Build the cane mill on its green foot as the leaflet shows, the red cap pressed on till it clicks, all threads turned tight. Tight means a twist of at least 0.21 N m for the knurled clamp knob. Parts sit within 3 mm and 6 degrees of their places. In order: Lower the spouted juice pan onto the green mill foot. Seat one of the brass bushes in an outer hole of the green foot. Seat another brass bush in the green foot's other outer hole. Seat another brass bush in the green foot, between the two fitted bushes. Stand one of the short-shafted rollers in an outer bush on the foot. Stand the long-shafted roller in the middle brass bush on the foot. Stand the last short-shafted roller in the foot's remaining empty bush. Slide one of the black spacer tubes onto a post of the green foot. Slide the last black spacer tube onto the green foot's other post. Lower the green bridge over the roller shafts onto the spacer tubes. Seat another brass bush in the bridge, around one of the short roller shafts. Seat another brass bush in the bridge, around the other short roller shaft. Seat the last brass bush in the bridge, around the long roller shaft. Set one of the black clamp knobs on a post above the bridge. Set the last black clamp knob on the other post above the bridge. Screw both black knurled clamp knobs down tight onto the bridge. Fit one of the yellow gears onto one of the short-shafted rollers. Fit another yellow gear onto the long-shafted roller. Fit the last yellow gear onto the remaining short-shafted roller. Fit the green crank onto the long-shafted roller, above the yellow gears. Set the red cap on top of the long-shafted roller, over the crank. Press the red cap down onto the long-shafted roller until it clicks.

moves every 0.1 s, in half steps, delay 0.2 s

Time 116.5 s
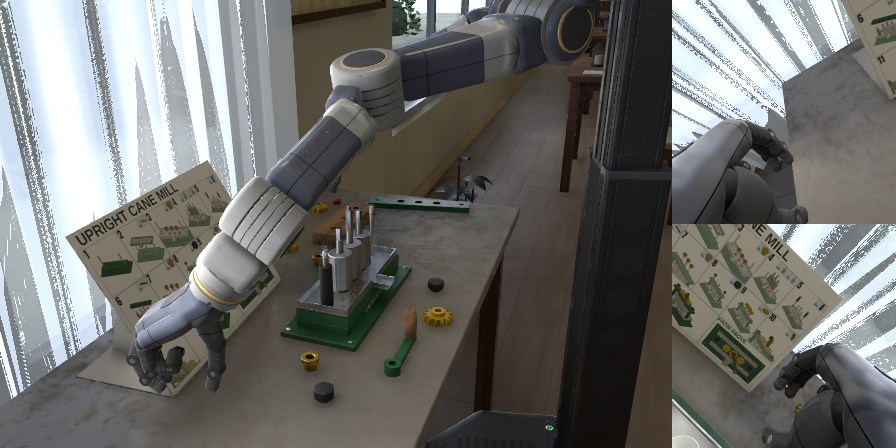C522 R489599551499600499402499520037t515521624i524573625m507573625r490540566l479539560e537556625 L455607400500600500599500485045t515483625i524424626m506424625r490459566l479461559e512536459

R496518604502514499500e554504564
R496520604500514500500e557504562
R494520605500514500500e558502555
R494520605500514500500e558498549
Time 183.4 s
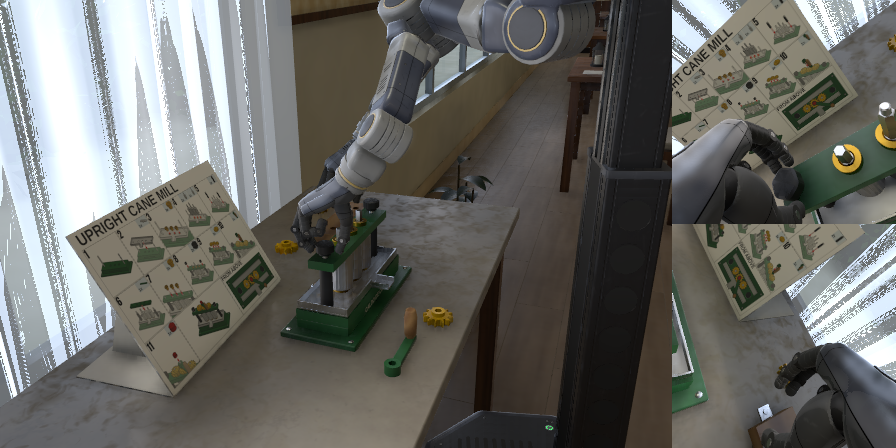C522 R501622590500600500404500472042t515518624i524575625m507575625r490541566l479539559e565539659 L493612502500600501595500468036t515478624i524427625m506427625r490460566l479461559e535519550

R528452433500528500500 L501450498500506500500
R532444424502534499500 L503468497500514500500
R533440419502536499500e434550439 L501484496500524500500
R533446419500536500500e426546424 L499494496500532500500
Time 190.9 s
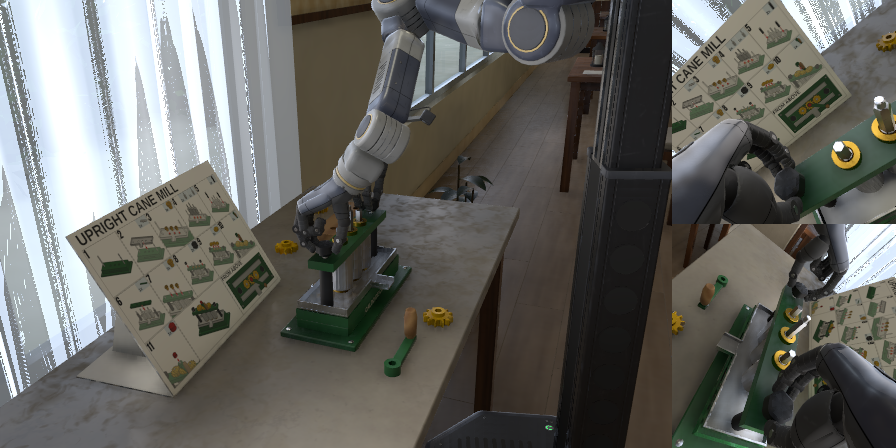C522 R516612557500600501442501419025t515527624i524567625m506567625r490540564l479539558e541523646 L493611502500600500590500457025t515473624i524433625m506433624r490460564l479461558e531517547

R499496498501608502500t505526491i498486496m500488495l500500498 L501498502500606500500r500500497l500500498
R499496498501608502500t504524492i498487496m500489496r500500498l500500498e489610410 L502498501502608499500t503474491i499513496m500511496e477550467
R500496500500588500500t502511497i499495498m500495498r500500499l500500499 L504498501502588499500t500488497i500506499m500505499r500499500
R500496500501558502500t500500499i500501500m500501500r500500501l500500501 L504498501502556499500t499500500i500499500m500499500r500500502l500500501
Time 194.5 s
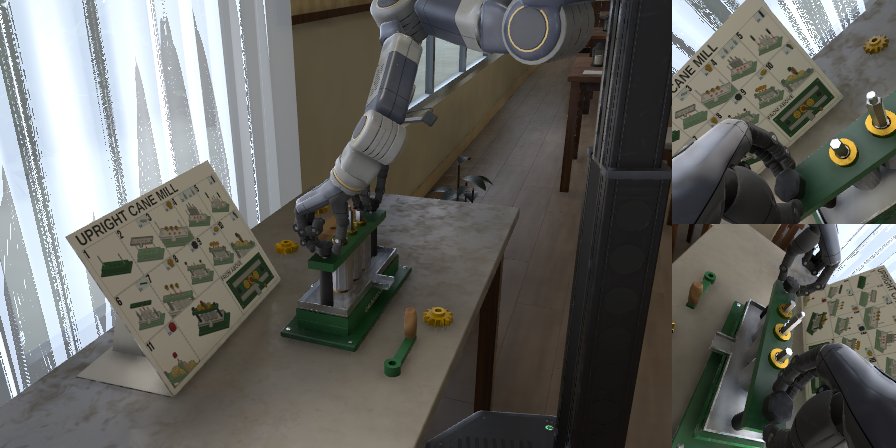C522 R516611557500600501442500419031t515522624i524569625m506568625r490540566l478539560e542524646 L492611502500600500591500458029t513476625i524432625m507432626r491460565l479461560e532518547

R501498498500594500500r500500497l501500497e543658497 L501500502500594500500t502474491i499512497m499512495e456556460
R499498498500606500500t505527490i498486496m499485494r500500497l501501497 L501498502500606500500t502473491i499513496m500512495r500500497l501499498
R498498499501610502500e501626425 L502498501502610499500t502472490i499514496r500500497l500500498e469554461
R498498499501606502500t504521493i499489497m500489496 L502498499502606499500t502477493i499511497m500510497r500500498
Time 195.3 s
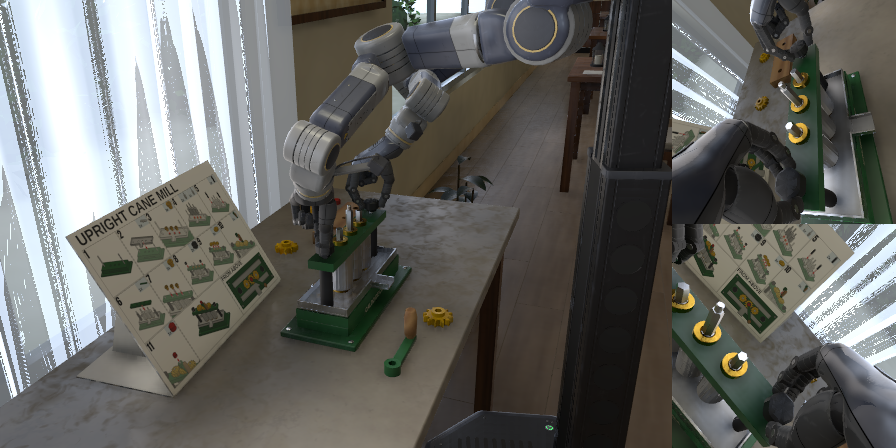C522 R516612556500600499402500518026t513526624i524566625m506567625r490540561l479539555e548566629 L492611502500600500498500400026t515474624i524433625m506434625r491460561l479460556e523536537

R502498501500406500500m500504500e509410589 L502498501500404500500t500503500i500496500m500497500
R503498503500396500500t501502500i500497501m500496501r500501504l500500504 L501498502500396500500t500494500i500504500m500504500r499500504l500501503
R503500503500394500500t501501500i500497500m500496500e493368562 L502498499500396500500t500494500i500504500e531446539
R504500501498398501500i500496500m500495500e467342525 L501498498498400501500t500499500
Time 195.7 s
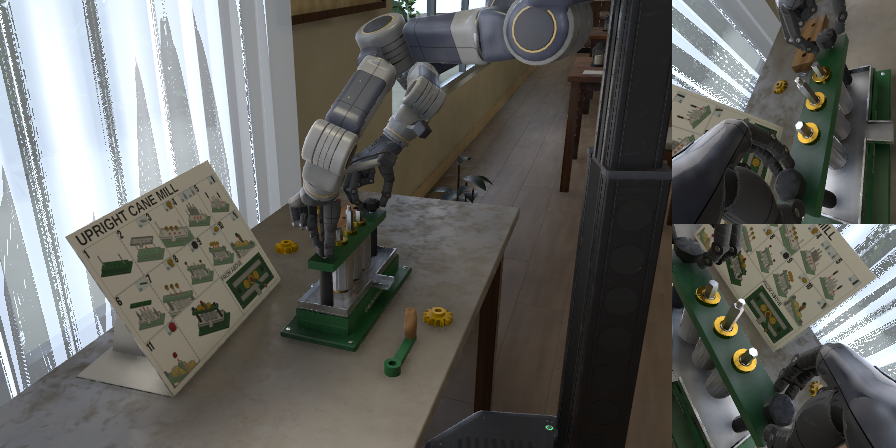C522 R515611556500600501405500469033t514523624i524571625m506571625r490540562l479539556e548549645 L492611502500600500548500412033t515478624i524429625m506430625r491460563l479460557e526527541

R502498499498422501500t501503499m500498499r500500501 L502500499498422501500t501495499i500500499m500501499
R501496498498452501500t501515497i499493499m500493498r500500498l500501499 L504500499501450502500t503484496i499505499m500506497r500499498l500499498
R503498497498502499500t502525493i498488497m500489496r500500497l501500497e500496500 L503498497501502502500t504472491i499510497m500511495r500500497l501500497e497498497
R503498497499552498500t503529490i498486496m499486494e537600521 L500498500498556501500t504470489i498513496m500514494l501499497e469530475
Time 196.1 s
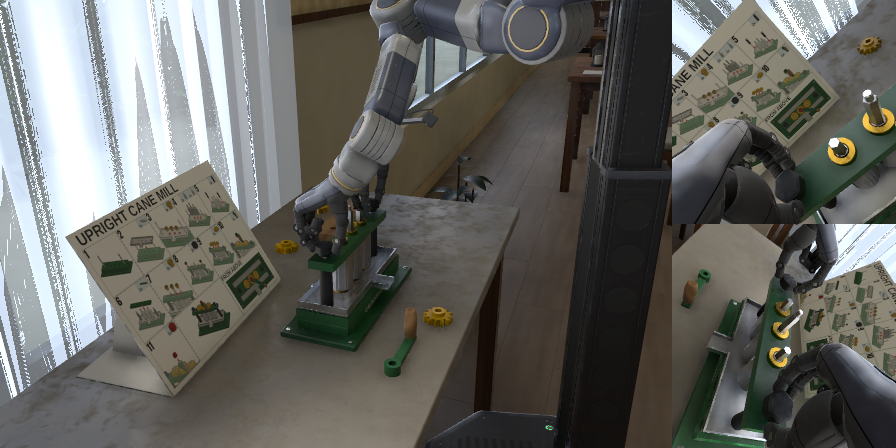C522 R515612557500600501440500420029t515524624i524569625m506567625r490540566l478539560e543526647 L492611502501600500590499455028t514477625i524433625m506434626r490460566l478461560e532519547

R503498497500586500500r500500497l501501497e547652506 L500498500498590501500i498514496m500515494r500500497l501499497
R499496498501604502500t505528490i498485496m499485494r500500497l501501497e529652470 L500498500500604500500r500500497
R499496498501610502500m500485494 L500498500502610499500l500500498
R499496498501610502500t505526491i498487496m500487495r500500498l500500498e493614409 L502498499502610499500t501473491i499512496m499512495r500500498l500500498e476556465
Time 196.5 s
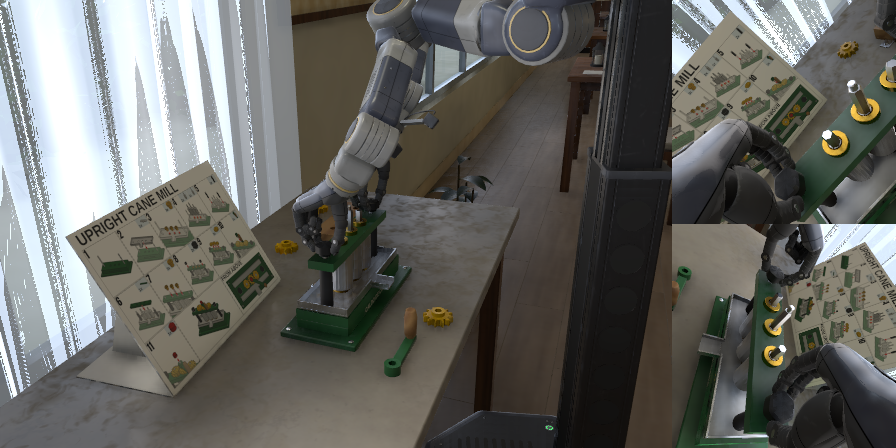C522 R516612557501600500415501448024t513527624i524567625m505566625r490540562l479540556e549548645 L493611502500600499566499425024t516473624i523434625m506434625r490460563l479460556e526527542

R499496498501590502500t502512497i499495498m500495498r500501500l499500500 L502498499502588499500t500488497i499506499m500505498r500500499l500500499
R500496500501560502500t500501500i500501500m500501500r500500501l500500501 L502498499502556499500t500501500i499500500m500499500r500500501l500500501
R500496500501506502500t501499500i500503500m500502500 L502498499500502500500t500502500i499498500m501498500e497500497
R500496500501448502500t501498500i500504500m500503500e499452552 L502498501500446500500t499503500i500497500m500497500e503472512
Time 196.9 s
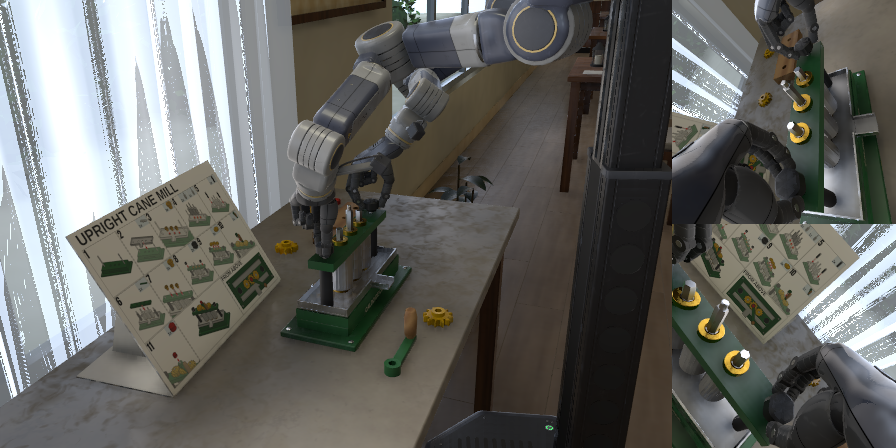C522 R516612556500600500401500516025t513526624i524566625m505566625r490541560l478540554e548567629 L492611502500600500501500400025t516474624i524433625m506434625r490460560l479460554e523536536

R501498502501412502500t501498500i500505500m500504500 L502498501500412500500t499504500i500497500m500497500
R502498501500398500500t502502500i500499500m501499500r500500505l500499504e508392587 L502500501500398500500t499499500i501501500m500501500r500499504l501501504e521450532
R504500501500396500500t501502500i500496500m501495500 L502500499498394501500t500499500i500504500m500504500
R504500501500398500500m501495500e474354536 L502498499498398501500e538440542
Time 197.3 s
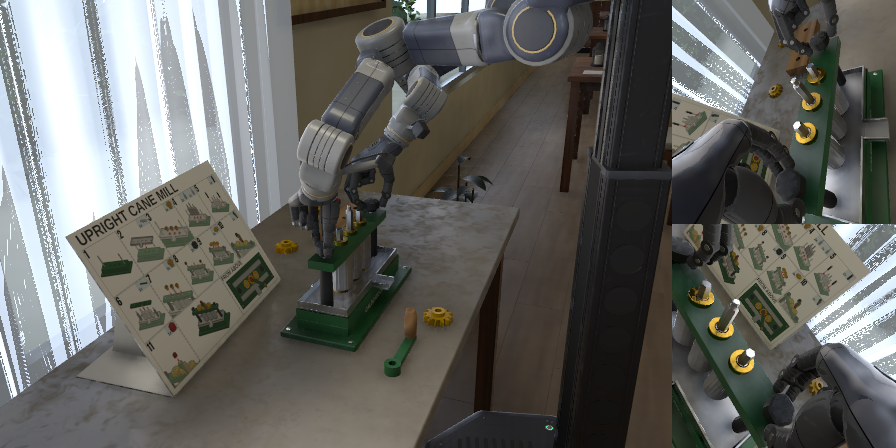C522 R515611556500600500401500484032t514523624i524570625m505569625r490540561l479540555e549558639 L492611502500600500533500406032t515478624i523430625m506431625r490460562l478460556e524532539

R502498501500414500500i500496500m501500500 L504498499500414500500t501498500i500499500m500499500l500500501
R502496499498440499500t501511498i499495499m500495498r500500499 L503500497500440500500t501487497i500503499m500504498r500500499l500500499
R503498497498486499500t502522494i498490497m500490496r500500497l500500498e485460489 L503500497500486500500t502476493i499509497m500509496r500500497l500500497e508494506
R503500497500540500500t503530489i498486495m499486494l501500497 L502498499501542502500t502474492i499512496m499512495
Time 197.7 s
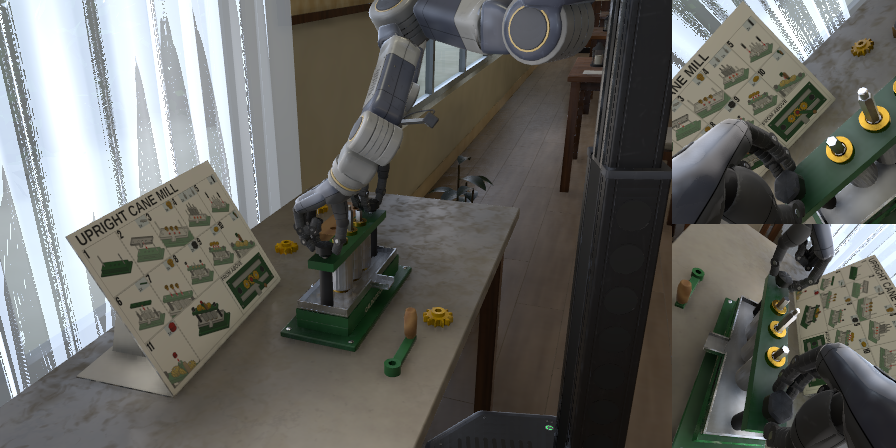C522 R515612557500600501442500419029t515524624i524569626m506568626r490540566l479539559e542523646 L492611502501600500591499458030t515477624i524433625m506433625r490459566l479461559e533518548

R503498497500578500500t502521493i499490497m500490496r500500497e547644513 L500498500499582502500r500500497l501499497e460548467
R499496498498600501500t504523492i499489497m500489495r500500497l501501497 L500498500498600501500t502474491i498513496m499513495r500500497l501499498
R499496496500610500500t505525491i498487496m500487494e512638441 L500498500502608499500t502472490m500513495l501499498e462554458
R499496496501612502500t505527490m499487494r500500497l500500498 L502498499502610499500r500500497l500500498
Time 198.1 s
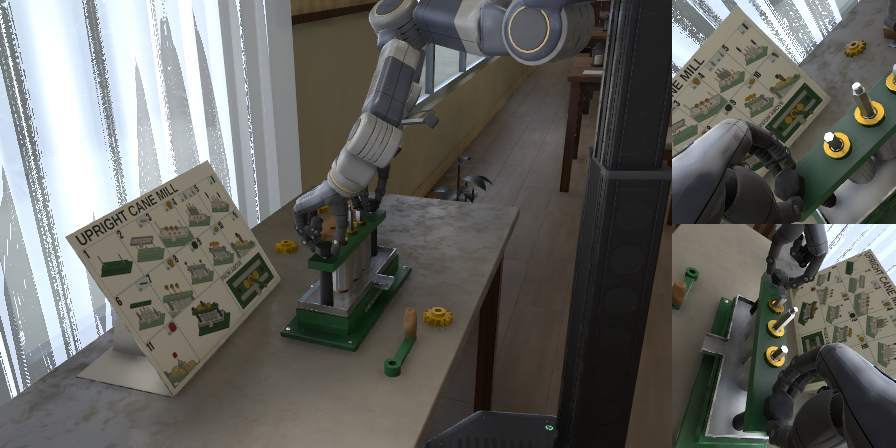C522 R516612557500600500418500443024t514528624i524567625m506567625r491540563l479539557e549547647 L493611502500600499570499429025t515474624i524434624m505434624r490460562l479460556e527527543

R499496498501598502500t503516495i499493498m500493497r500500499e488592408 L501498498502596499500t501484496i499507499m500507498r500500499l500500499e482542470
R500496500501568502500t500502499i500501500m500500501r500500501l500500501 L502498499502568499500t500499500i500501500m500501500r500500501l500500501
R500496500502522501500t500499500i500502500m501502500 L502498499502522499500t500502500i500499500m500499500
R500496500502464501500t501498500i500504500m500503500 L502498499500462500500t499503500i500498500m500497500
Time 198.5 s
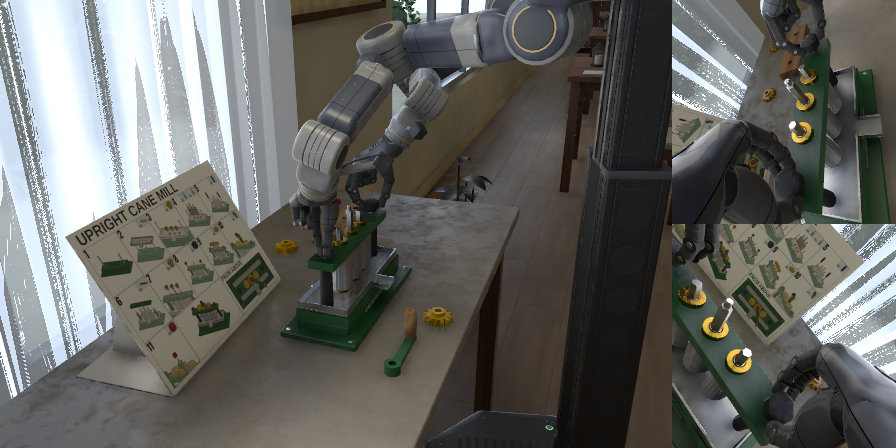C522 R516612556500600499400500508024t513527624i524566625m506566625r491540560l479539554e549564633 L493612502500600499509499400024t516474624i524434625m505435625r490460560l479460554e523535537

R500498500500422500500t501498500i500504500m500504500e506428577 L502498501500418500500t499503499i500497499m500497499e509462520
R502498501500402500500i500503500 L502498501500400500500t499502500
R504500501500394500500t501501500i499497500m500496500r499500504l500499504e499378577 L502500499498396501500t499496500i499501500m501501500r500500505l500501504e526444537
R504500501500396500500t501500500m500495500 L502500499498398501500t500484498i499507500m501507499r500500503l500501503
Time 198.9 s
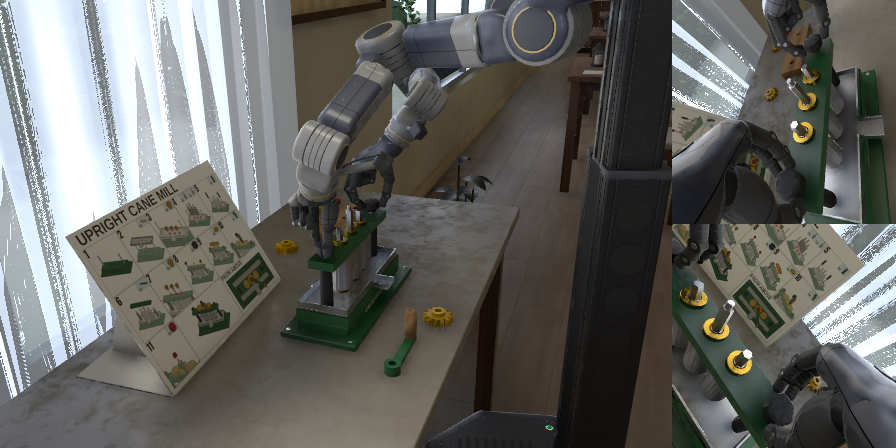C522 R515611556500600500401500490032t514523624i524570625m506569625r491540562l479540556e549559638 L492611502500600500528500404031t516477624i524431625m505432625r490460561l479460555e524533539

R502498501498408501500m500495500e462346514 L502498499500408500500t500496500i500502501m501503501r500500504l500501504e540444541
R501498498498432499500t500501500i500501500m500499499 L502498499501432502500t501502501i500503501m500498501
R501498498t501513498i499495499m500494498r500500499l500501499 Lt503490498i500502499m500504499r499500500l501500500
R503498497500524500500t502524494i499489498m500490496r500500497l501500497e518546512 L502500499498526501500t503478494i499508497m500509496r500500497l501500498e487514489
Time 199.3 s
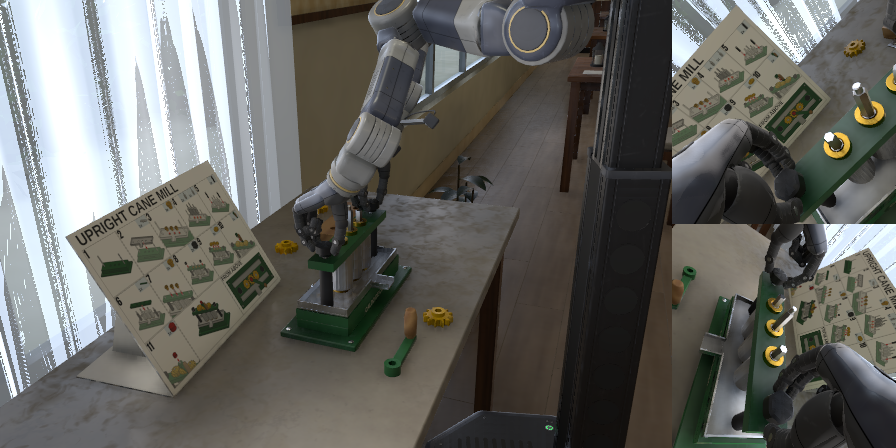C522 R516612557500600501434500425030t515523624i524569625m506567626r490540565l479539559e545531648 L493611502501600500586499449027t513475624i524433625m506433625r490460565l479461559e531521547

R504500499500568500500t502521494 L500498500498570501500i499508497m500510496
R501498498498594501500i499491498m499489496r500500497l501501497e543656491 L500498500500596500500t501479494i499510498m500510497r500500497l501500497e456556460
R499498498500606500500t505521493i498490497m499488495r500500497l501501497 L500498500502608499500t501476492i498511497m499511496r500500497
R499498496501612502500t505524492i498488496m499486494e500626419 L500498500502610499500t501473491i498512497m499512496l501500497e469556459
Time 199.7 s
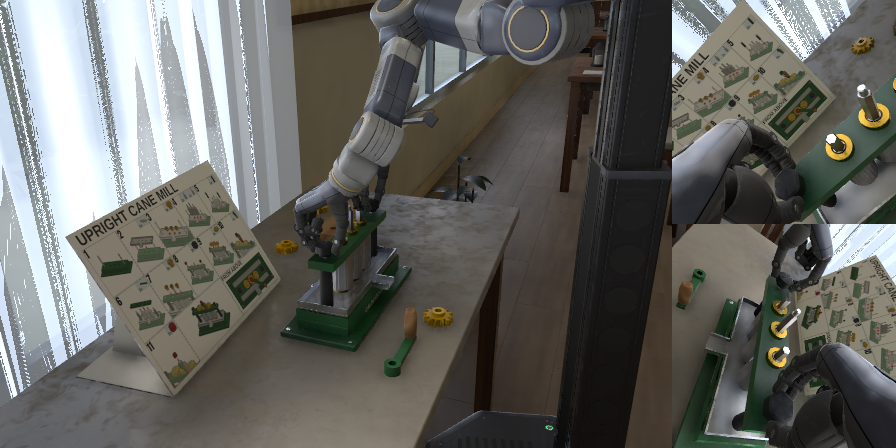C522 R516612557500600500427500432025t513527624i524567625m507567625r490540563l479539557e547536648 L493611502500600499580499440025t516474624i524434625m506434625r490460564l479461558e530523546

R499498498501606502500t503518494i499491497m500491496l500500499 L502498499502602499500t501479494i499508498m500508497l500500499
R500498500501578502500t500506499i500498500m500498500r500500501l500500501 L502498499502576499500t500494499i500502499m501502499r500500501l500500501
R502498499502548499500t499500500i500502501m500502501 L502498499500548500500t500501500i500499500m501499500e492518486
R502498499502524499500t500499500i500504501m500503501 L502498499500522500500t500503500i500498500m500498500
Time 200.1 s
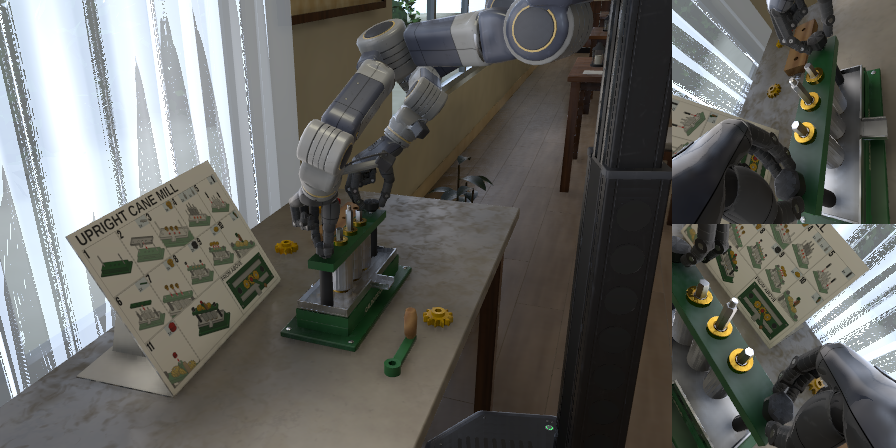C522 R516612556500600499400500503025t514526624i523566625m506565624r490540561l479540554e549563634 L493611502500600499514499401024t516474624i524434625m506434625r490460561l480461555e524535538

Rt501498500i500504500m500504500r500500501 Lt500504500i500497500m500497500
Li500497500m500496500
Rt501499500i500502500 L502500499500500500500t500502500
R502498499501492502500e494486510 L502500499500492500500t499501500i500498500r500500502l500500501
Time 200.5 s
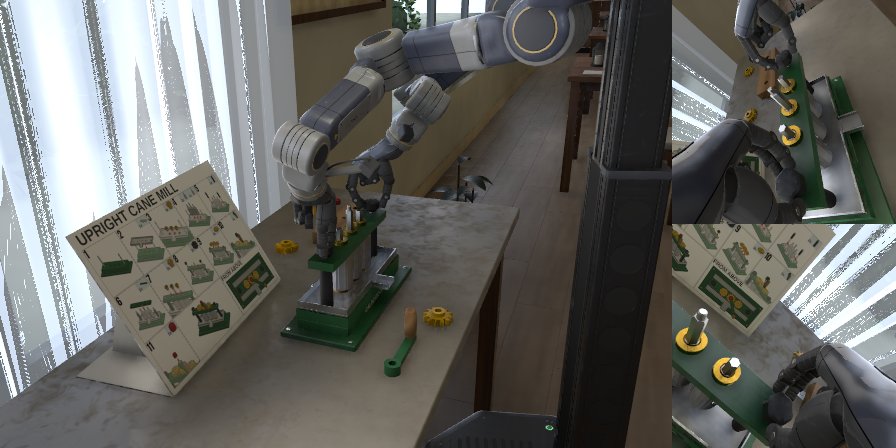C522 R516612556500600500403500525030t513524624i524570626m506569626r490540562l479540556e549569627 L492611502500600500492500400030t516477625i524432625m506432625r490460562l479461557e523537536

R500498500501458502500i500501500m500502500r500500501l500500501e498460546 L502500499500458500500m500499500l500500502
R500500500500424500500t501499500r500500502l500500502 L502498501501424502500i500498500r500500502
R504500501500404500500e512410592 L502498501501404502500r500500502l500500502e516454529
R505498503500396500500t501500500i500495500m500495500r500500503l500499503 L502498501500394500500t500494500i500504500m500505500
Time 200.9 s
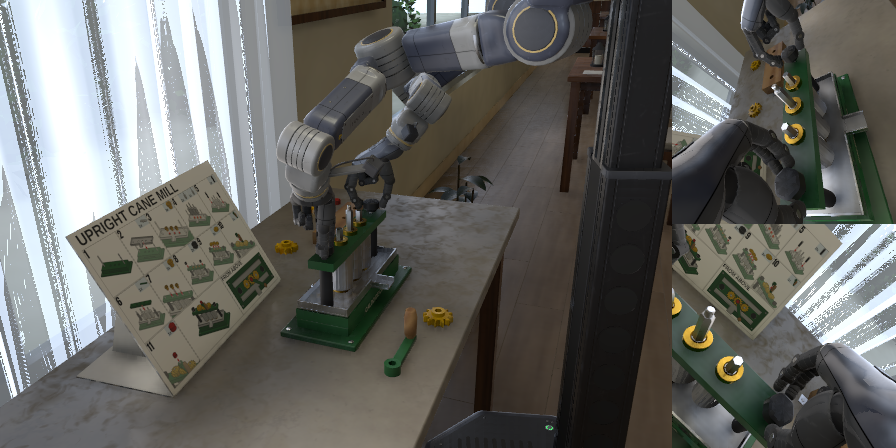C522 R515612556500600500400500504034t514522624i524572626m506571625r490540563l479540556e549562636 L492612502500600500514500401035t515479625i524429625m506428625r490460564l479461558e524534538

R504498501499394498500e489364561 L502498499500394500500e533440541
R504500499498400499500i500495500e466344528 L502498499498402501500m500505500
R502498499498426501500t500501500i500499500m500499500 L502500499500426500500t501500500i500504500m500504500
R499496498498460501500t501508499i499496499m500497499r500500499l501500499 L502500499500458500500t501492498i499502500m500503499
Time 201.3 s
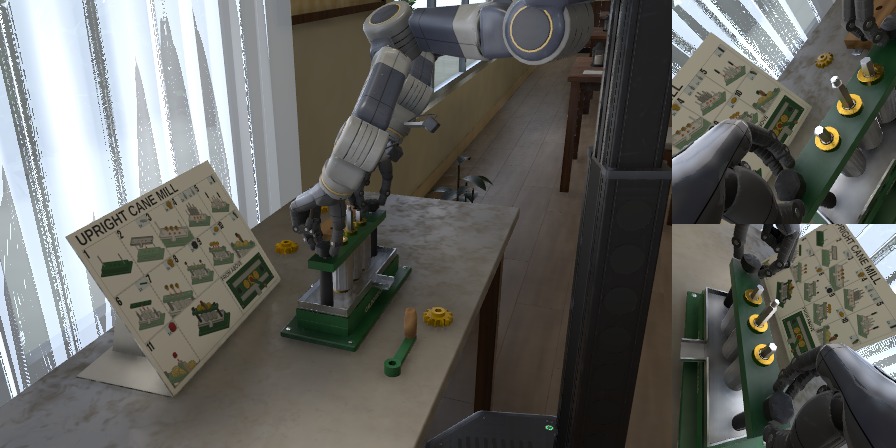C522 R516612557500600501425501434032t515522624i524569626m506568626r490540566l478539559e545533648 L493611502500600500580500439029t514476625i524432625m506432625r490460566l479461559e530521546

R503498497498512499500t501518496i499491498m500492497r500500497l501501497e507516504 L501500498498514501500t502481495i499507498m500508497r500499498l500499498e495508495
R504498499500560500500t502527492i498486496m500487495 L502498499498564501500t503472491i498511497m499512495r500500497l501500497
R501498498500590500500t503526491i498486495m500487494r500500497e544650495 L500498500500592500500t503472491m499512495e457556462
R499496498501604502500t505527491i498484495m500485494r500500497l500500498e522642457 L500498500502606499500t502471489i498513496m499513494r500500497l501499497
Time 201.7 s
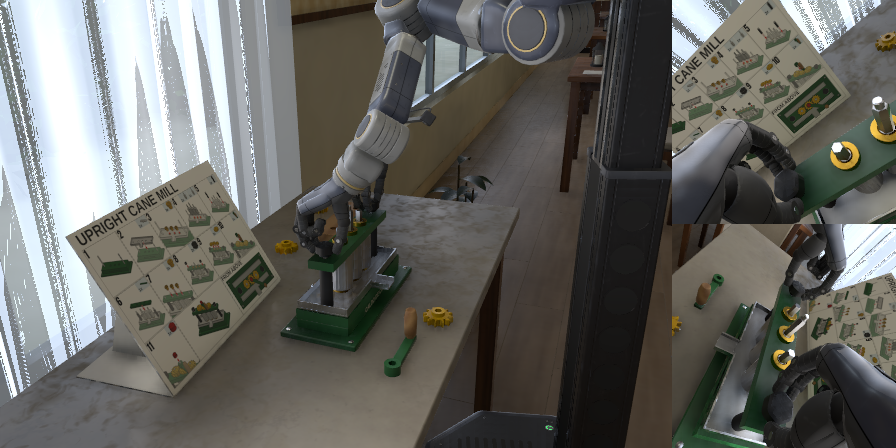C522 R516612556500600500434500425025t514526624i524567625m506567625r490540564l479539558e546535648 L493612502500600499586499450026t515474624i524433625m506433625r490459565l479461558e531523546

R499496498501610502500l500500498 L500498500502610499500i498512496m500512495r500500497l501500498
R499496498501608502500t504522494i498488497m500488496e492606407 L502498499502608499500t501476492i499510497m500510496l500500498e476552465
R500496500501582502500t502509498i499496499m500496499r500500501l501500500 L502498499502584499500t500491498i499504499m500504499r500500501l500501500
R500496500501548502500t500500499i499502500m500501500l500500502 L502498499502548499500t500501500i500499500m500499500r500500502l500500502
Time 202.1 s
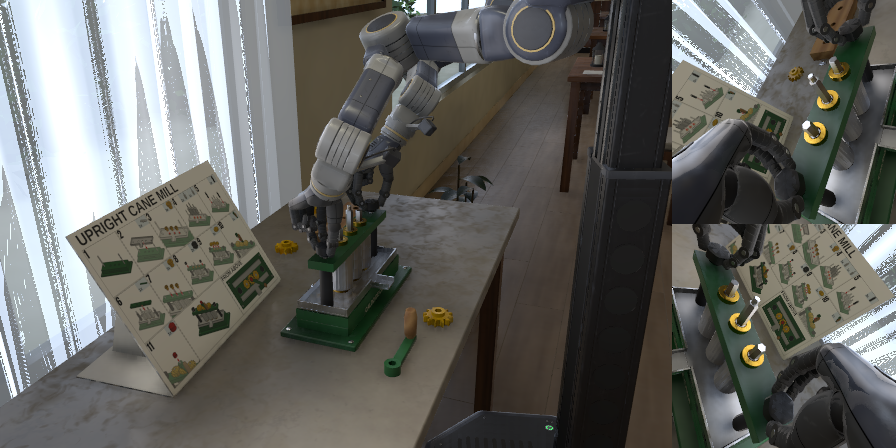C522 R516612556500600500402500481024t513527624i525565625m506566625r490540561l479540555e550558640 L493612502500600499536499407024t516473624i524434625m505434625r491460561l479460555e525532540

R502498499501494502500t501499500i500503500m500503500 L502498501501492502500t500503500i500498500m500498500l500500502
R502498499501442502500t501498500i500504500m500504500l500500501e501448560 L502498501501438502500t499504500i500497500m500497500e504472515
R502498501500410500500t501499500i500504500 L502498501500406500500t499504500i500497500m500496500
R502498501500396500500t501501500i500497500m500496500r500500504l500499503e504390586 L502498501500396500500t499499500i500503500m501503500r499500503l500500503e523446533
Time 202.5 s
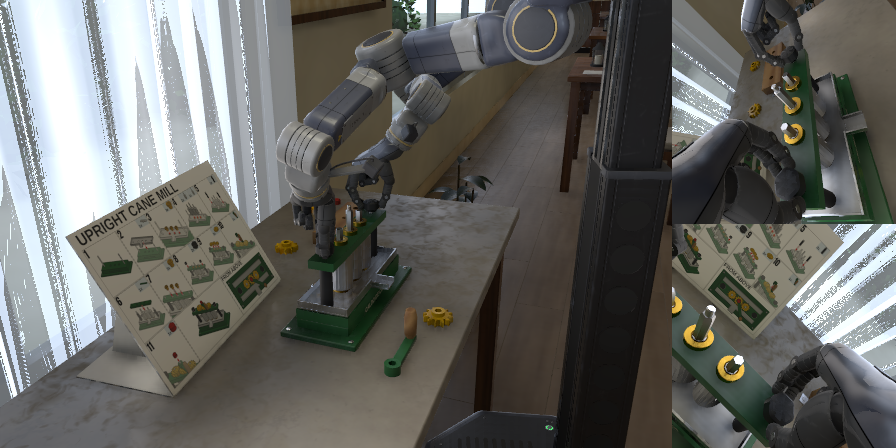C522 R515612556500600500401500514028t513524624i524567625m506568625r490540562l479540556e549566631 L492612502500600500503500400028t517475624i524432625m505432625r491460562l479461556e524537537

R502498501500394500500t502510498i499495499m500495498r500500503l500499502 L500500500500394500500
R504500501500398500500t503521495i498489498m499490497r500501500l501500500e469348533 L502500499500396500500t499499500i500505500e538440542
R502498499498420499500t503530490i498486496m499487495r500500497l501501497 L504498499500420500500t500495499i499500500m500500499r500500501
R499496498498450499500t502527491r500500497 L503498497498450501500t502483496i499505498m500505497r500500498l500500498
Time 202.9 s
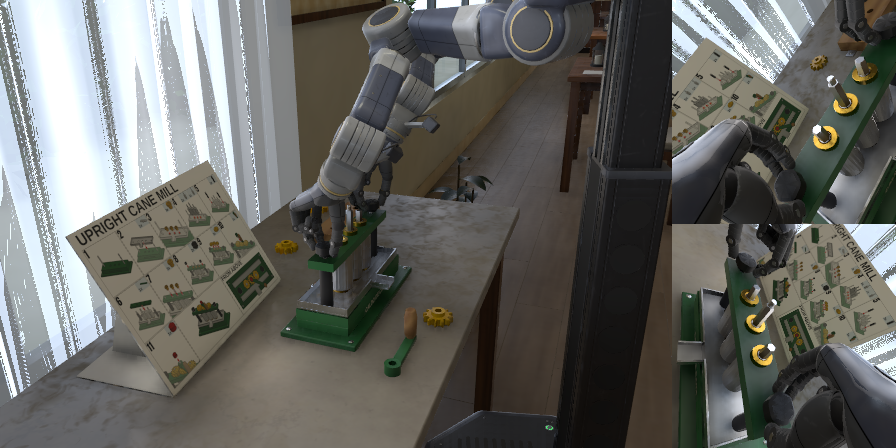C522 R516612556500600501417500444028t515524624i524567625m506568625r490540565l478539559e548544647 L492612502500600500571500429030t515478625i524433625m506433625r490460565l479461559e528526544

R501498498498502501500i498485496m500486495r500500497l500500498e500498500 L501500498498502501500t503473492i498510497m499511495r500500497l501500497e500500500
R501498498500554500500t501527491r500500497l500500498e538602517 L501498498498556501500t503476493i499511497e471532475
R499498498500586500500l500500498 L500498500500590500500t502475492i498513496m499512496r500500497l501499497
R498498499500602500500r500500497l500501498e528648464 L500500500500604500500t501473490i498515495m500513495r500500497e462562456
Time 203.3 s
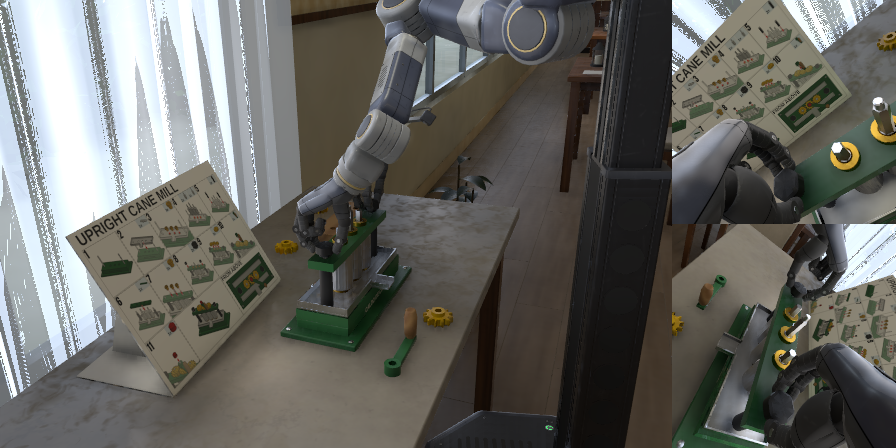C522 R516612557500600500441500419024t515527624i524567625m505567625r490540562l479540556e543526647 L493612502500600500591500458025t515474624i524434625m506433624r490460564l479461558e533520548

R498498499501610502500 L500498500502610499500l500500498
R498498499502610501500t504524492i498488496m500488495l500500498e490610406 L501498498502612499500t500475491i499512496m500511496r500500498l500500498e471552460
R500498500502588501500t502511497i499495498m500495498l500500499 L502498499502590499500t500488497i499505498m500505498r500500499l500500499
R501498502502558501500t501500500i500501500m500501500r500500501l500499501 L502498499502558499500t500501500i499500500m499500500r500500501l500500501
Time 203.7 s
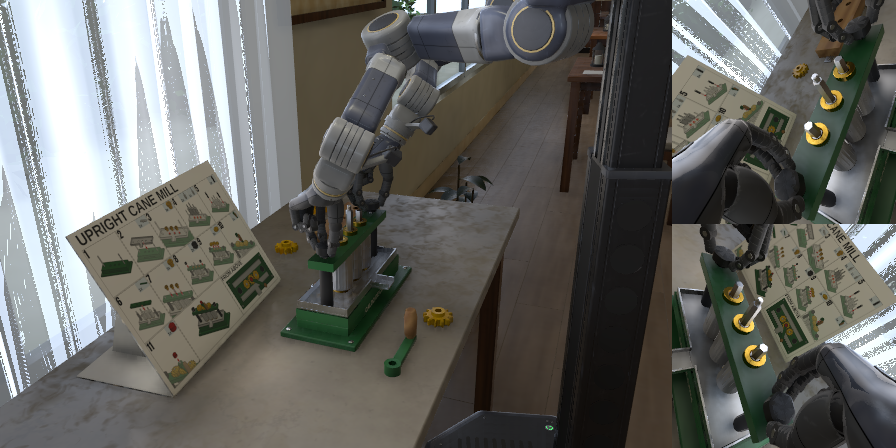C522 R516612556500600499401500487024t513527624i524566625m506567625r490540558l479541553e549562636 L493612502500600499530499405024t516474624i523434625m506434624r490460560l479460555e524535538

R501498502501506502500t501499500i500503500m500502500 L502498499500504500500t500502500i499498500m500498500
R501498502500448500500t501498500i500504500m500503500l500500501e501454553 L502498501500448500500t499503500i500498500m500497500e503476512
R502498501500412500500t501498500i500505500m500504500 L502498501501412502500t499503500i500498500m500497500
R502498501500398500500t501501500i500499500m500499500r500500506l501499506e507394589 L501500502501396502500t499500500m501500500r500500505l501501504e519448532
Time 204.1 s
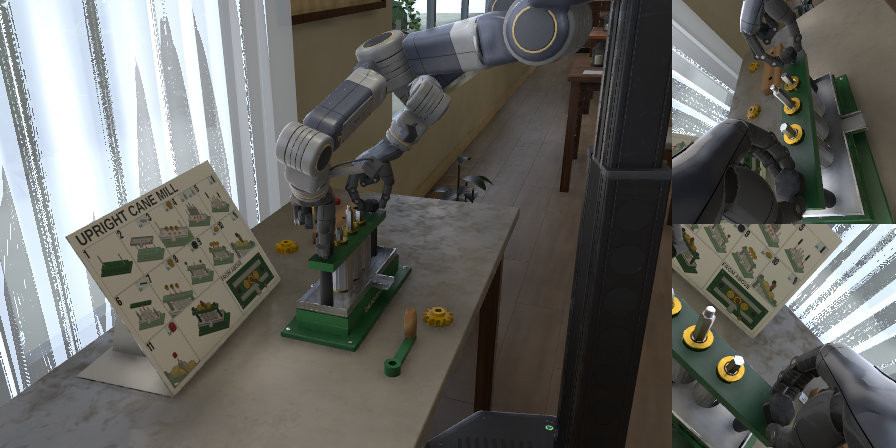C522 R515612556500600500401500511029t513524624i524567625m506568625r491540559l478540554e549564634 L492612502500600500507500400029t517476624i523432625m505432625r490460561l478460555e524535538

R504500501500394500500i500496500m500496500r500500507e494370572 L502500499500394500500m501504500
R504500501500396500500t501501500i500496500 L502498499500396500500t499500500i500499500m501504500
R502498499498414501500i500499500m500496500e458352505 L504498499500414500500m500504500e540448541
R502496499498442501500t501512498i499495499m500496499r499500499l500501499 L504498499500442500500t500492499i500503500m500501500
